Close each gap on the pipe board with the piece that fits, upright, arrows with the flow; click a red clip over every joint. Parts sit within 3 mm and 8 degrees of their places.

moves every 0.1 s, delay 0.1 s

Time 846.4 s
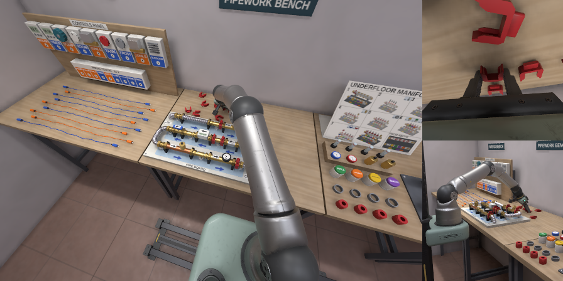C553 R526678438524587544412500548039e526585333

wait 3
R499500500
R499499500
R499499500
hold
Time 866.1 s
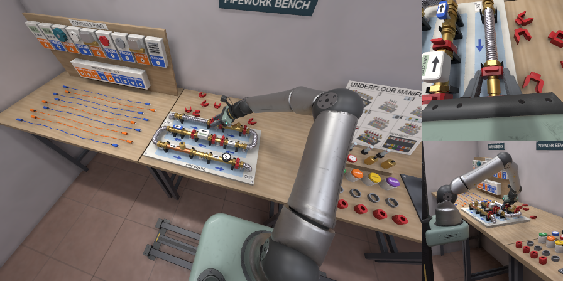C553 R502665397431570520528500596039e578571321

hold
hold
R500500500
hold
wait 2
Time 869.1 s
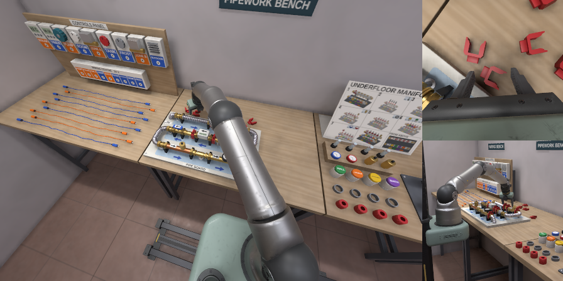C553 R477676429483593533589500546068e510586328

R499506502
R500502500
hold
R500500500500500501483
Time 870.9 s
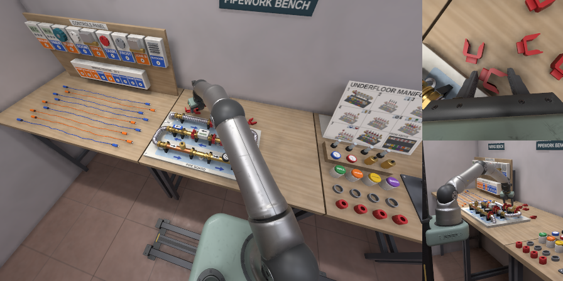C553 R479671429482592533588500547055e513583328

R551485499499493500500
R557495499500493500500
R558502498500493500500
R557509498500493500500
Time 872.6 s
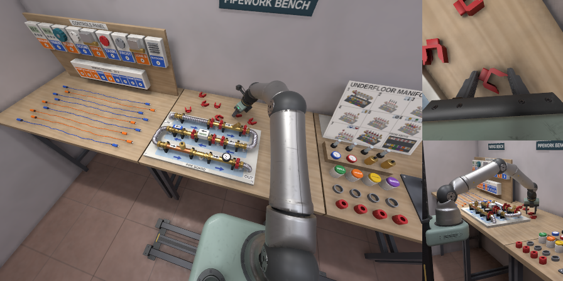C553 R540678428473593526572501570055e554581332

hold
hold
hold
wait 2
R500494500498493493500
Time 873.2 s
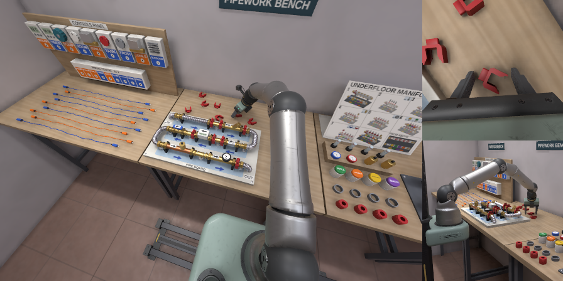C553 R540678428473593526571501570069e554581332

R501490499496486485500
R500489499494482478500
R502491499493478474500
R501493499493477473500
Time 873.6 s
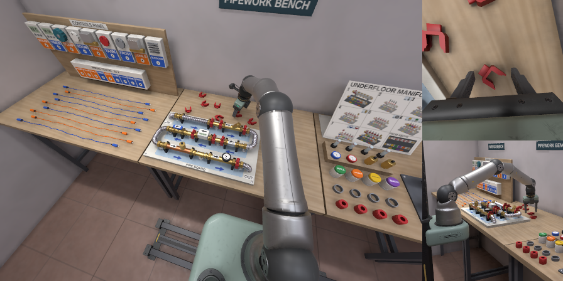C553 R540674427493598516553490584069e546582334

R502493498493477472500
R502495498492477472500
R502497498492477473500
R502501498492477473500
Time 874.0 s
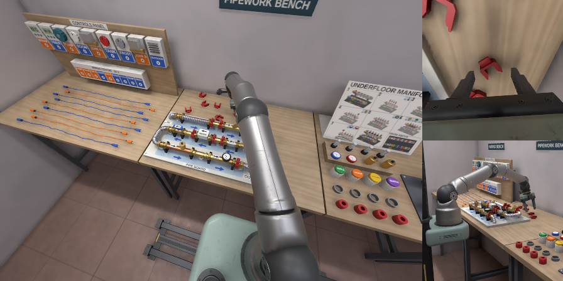C553 R541672427530595509514487598069e531589335

R502503499493477473483
R501506500494481477500e477511496
R501507499496486483500
R501504499498493491500
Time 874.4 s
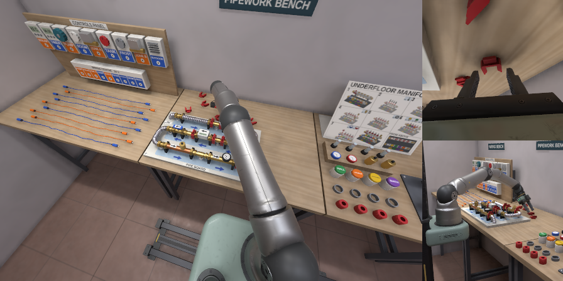C553 R542673426559579514479498598052e519595334

R500501500
hold
hold
R499505500
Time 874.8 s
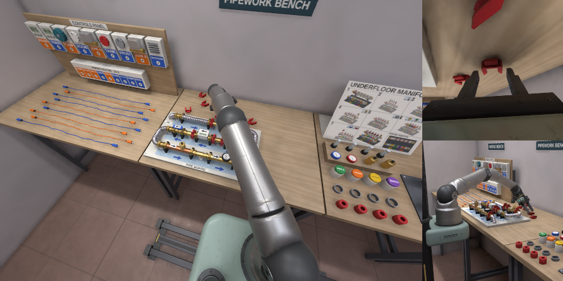C553 R542674426562576516475500597052e516596333

R499509500
R500509500
R500505500
hold
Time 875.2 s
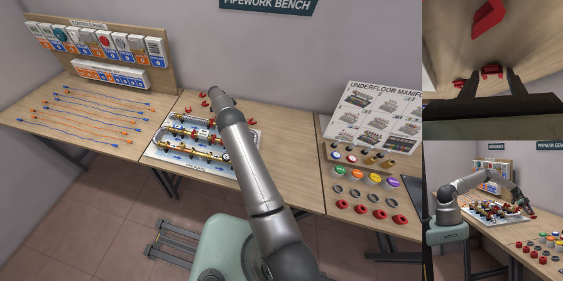C553 R542677426562577516476500597052e516598334

R500501500
R500501500500500500460
R500501500500500500460
R500500500500500500460
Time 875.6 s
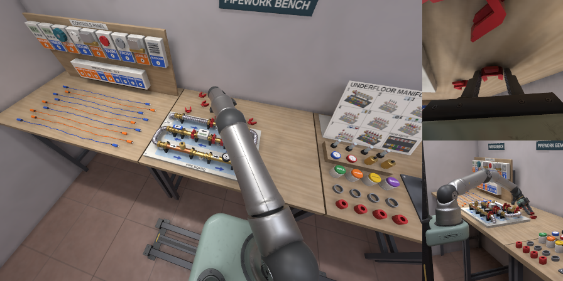C553 R542678426562577516476500597039e516598334

R500500500500500500490
R500500500500500500490
R500500500500500500490
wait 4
R500490500
R500479499500500501500
R500470494500501504500
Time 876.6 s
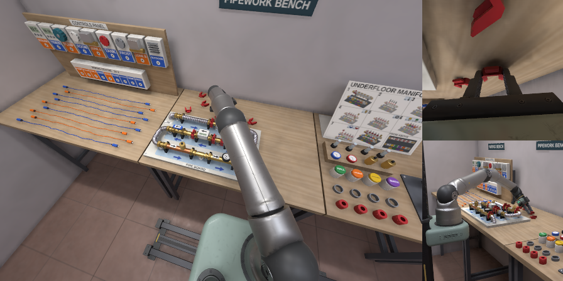C553 R542675426562577516476500597039e516597333

R500466487500502509500
R499462474500505520500
R497462461500508530500
R497466452500509535500
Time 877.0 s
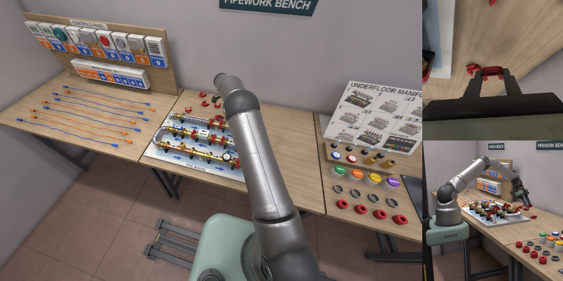C553 R541659418545589514482494598039e521577328

R496472446500509536500
R495478441500509537500
R495484438500509537500
R496492440500509536500
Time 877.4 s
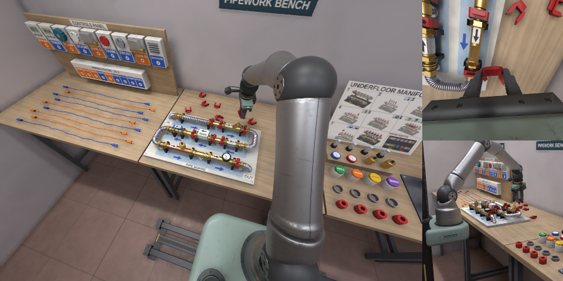C553 R540648393494599512500488599039e543547310

R496498442499509535500
R496506446499509536500
R496513451500509536500
R498515464501508530500e558516490
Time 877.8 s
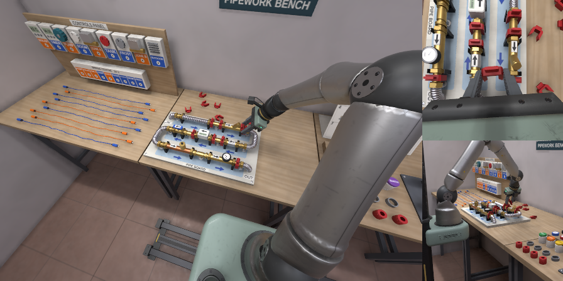C553 R538648368446583516520494598039e566537294

R499514476501506523500
R499509488500503514500
hold
hold
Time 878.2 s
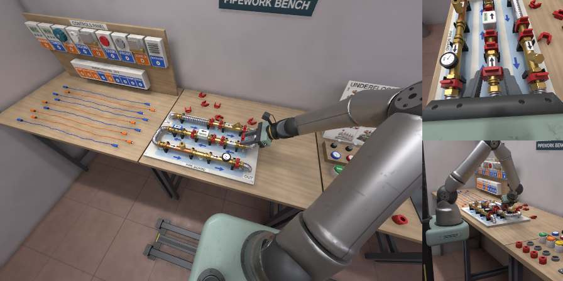C553 R537653359426564521528500596039e585544291

R500501500
R501502500
R500511500
R500522500
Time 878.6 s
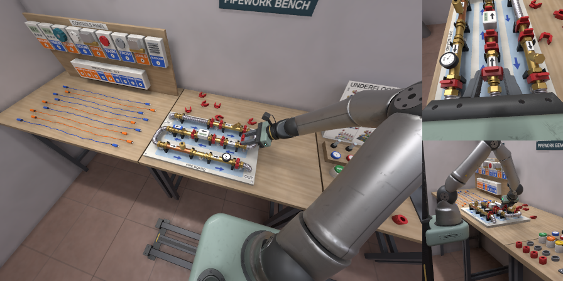C553 R537654359426564521528500596039e586544292

R500524500
R501519500
R501515500
R500512500
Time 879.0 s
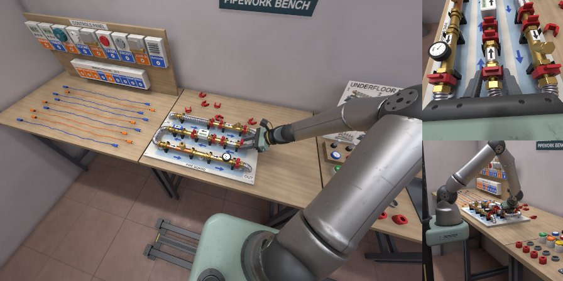C553 R537663359426564521528500596039e590550296

R500511500
R500514500
R499514500
hold
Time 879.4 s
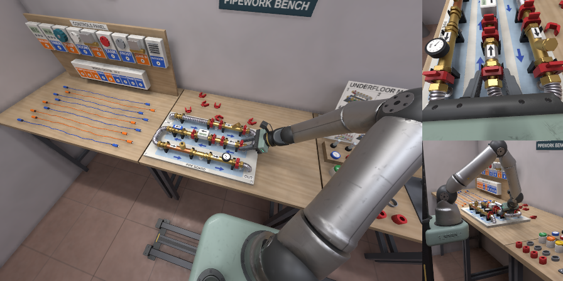C553 R537665360425562522527499596039e592553298

R500509500
R500503500
R499501500
hold
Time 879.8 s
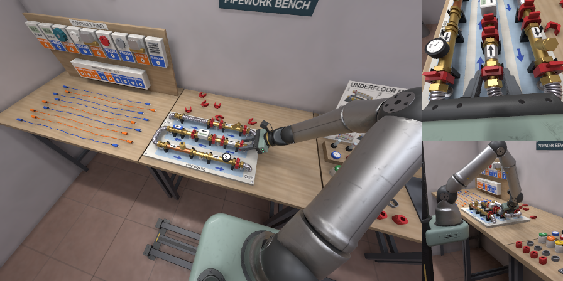C553 R538665359425563521527500596039e592552298

hold
R500501500500501498510
R500501500500501499509
R499501500500500499500
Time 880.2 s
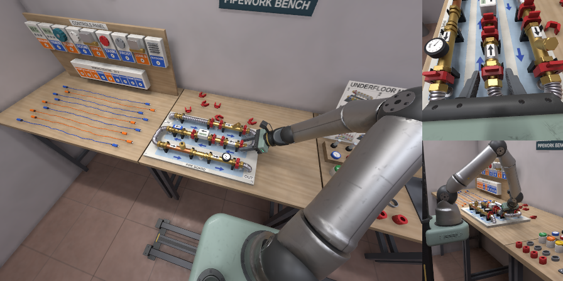C553 R537665359426564522528500596049e592552297

hold
hold
hold
R501492500
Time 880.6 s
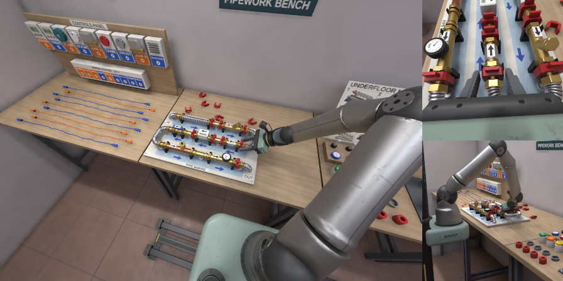C553 R537665359426564522528500596048e591552298

R501483501
R500474502500500499500
R501469507500498497504
R504470519503494490500
